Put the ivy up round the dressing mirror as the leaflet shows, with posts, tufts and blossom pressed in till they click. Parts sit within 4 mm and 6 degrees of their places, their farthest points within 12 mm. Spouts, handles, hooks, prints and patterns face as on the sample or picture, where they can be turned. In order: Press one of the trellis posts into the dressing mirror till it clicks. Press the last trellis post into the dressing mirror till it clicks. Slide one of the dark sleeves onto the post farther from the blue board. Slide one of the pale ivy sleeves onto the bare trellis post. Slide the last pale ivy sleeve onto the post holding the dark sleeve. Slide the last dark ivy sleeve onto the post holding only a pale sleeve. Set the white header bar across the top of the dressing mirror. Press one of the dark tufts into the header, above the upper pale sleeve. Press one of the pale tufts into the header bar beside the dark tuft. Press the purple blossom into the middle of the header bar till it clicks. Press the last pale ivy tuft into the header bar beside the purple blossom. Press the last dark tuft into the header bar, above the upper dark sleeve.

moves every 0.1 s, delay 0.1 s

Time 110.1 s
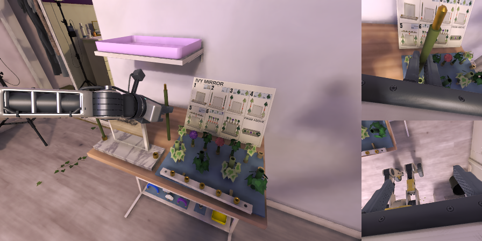C535 R601527282500600500593500464110e618499218 L488567363557545569576501436010e391528298 E521535

L475527499499499500500
L483522499499499500500
L489516500500499500500
L495509500
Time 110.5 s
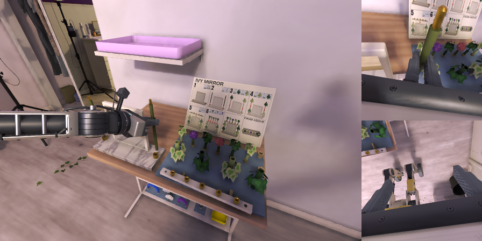C535 R601527282500600500593500464110e618499218 L476579362556545569577500437010e385533290 E521535

hold
hold
L500500500
hold
L500503500
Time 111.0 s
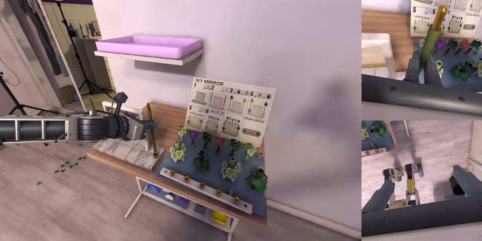C535 R601527282500600500593500464110e618499218 L475581362556545569578501437010e385533289 E521535

L501507500499500500500
L501507500
L500506500
L500506500
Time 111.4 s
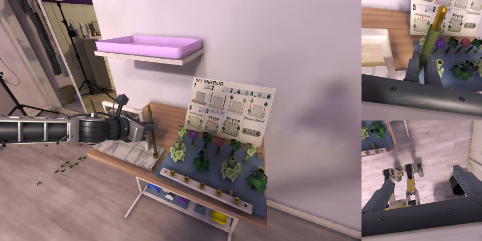C535 R601527282500600500593500464110e618499218 L475583362556546569578500437010e386534290 E521535

L500507500
L500508500
L500510500
L500513500498500501500
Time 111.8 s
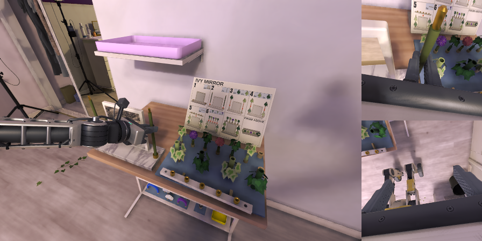C535 R601527282500600500593500464110e618499218 L475586362556546569578500437010e386534291 E521535

L499515499497500502500
L497520498496499502500
L496524498495499502500
L497526498
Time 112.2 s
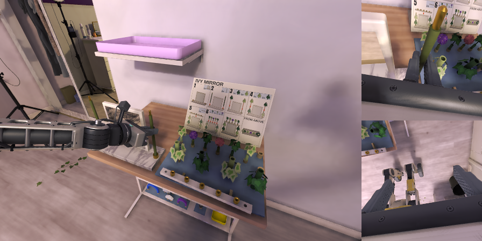C535 R601527282500600500593500464110e618499218 L475588363556546569578500437010e387535293 E521535

L497527498494499503500
hold
L497526498
L498519498496500502500
L499511499498500501500
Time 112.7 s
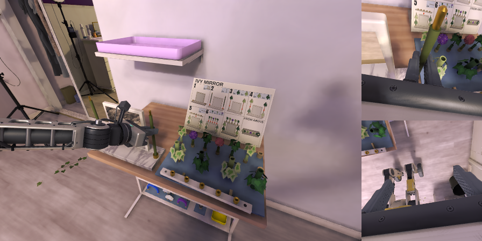C535 R601527282500600500593500464110e618500219 L475588363556546569578500437010e387535293 E521535

L500506499499500500500
L500502500
L500501500
L500501500500500500500
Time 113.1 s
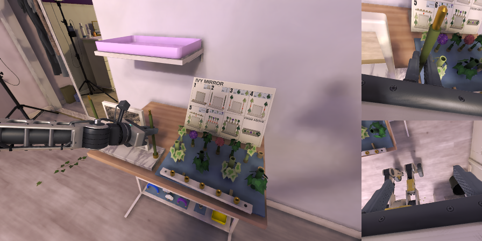C535 R601527282500600500593500464110e618499218 L475588362556546569578500437010e386535292 E521535

hold
hold
L500501500500500500522
hold
hold
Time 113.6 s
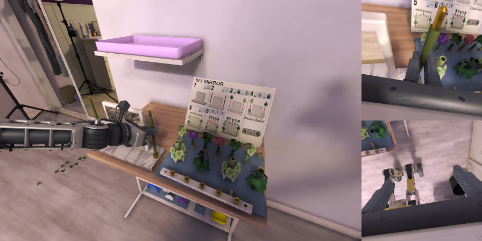C535 R601527282500600500593500464110e618499218 L475588362556546569578500437016e386535292 E521535

hold
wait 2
L495495493500500500504
L490490487
L489489485500499500500
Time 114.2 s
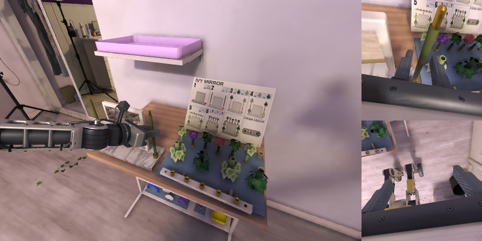C535 R601527282500600500593500464110e618499218 L474587361556546569578500437036e386535290 E521535

L492493485500497500500
L499498482500495500500
L508502479500493500500
L520506478500490500500
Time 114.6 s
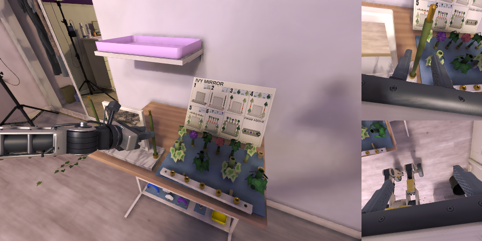C535 R601527282500600500593500464110e618499218 L471584354553546572580500441036e382535284 E521535

L530509478500488500500e530500547
L538509481500486500500e549503562
L542506485501485500500e564509565
L544505485500485500500e577513558
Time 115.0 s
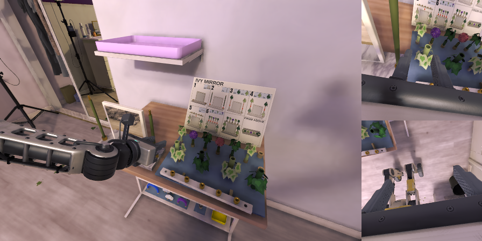C535 R601527282500600500593500464110e618499218 L483587345540546580589500455036e394535301 E521535

L544503486500485500500
L545503488500485500500
L545505490500486500500
L540507495500488500500
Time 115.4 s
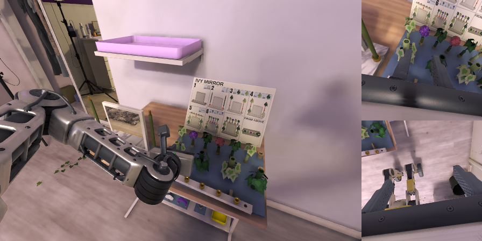C535 R601527282500600500593500464110e618499218 L502589339521546586597500476036e428543321 E521535

L532509500500489500500
L522511505500492500500
L514512508500495500500
L507507506
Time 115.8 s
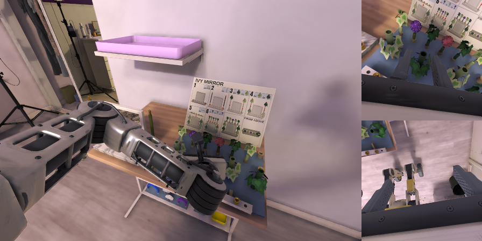C535 R601527282500600500593500464110e618499218 L517593339507546589600500492036e451551323 E521535

hold
L500500500
L500500500500500500500
L500501502
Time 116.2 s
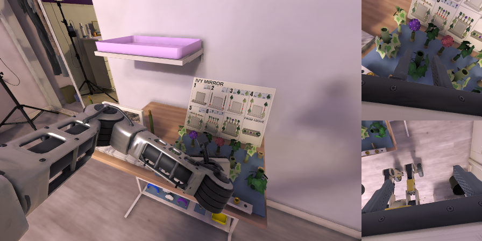C535 R601527282500600500593500464110e618499218 L518595340505546589600500494036e453552322 E521535

L500506507
L500511513
L501514516
L501513515
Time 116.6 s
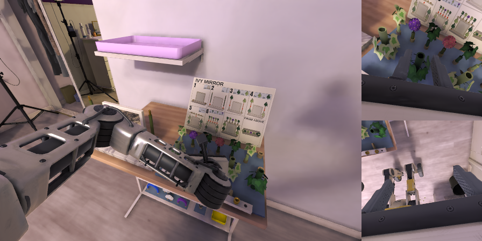C535 R601527282500600500593500464110e618499218 L519598344505546589600500495036e452552322 E521535

L500511513
L500508510
L500505505
hold
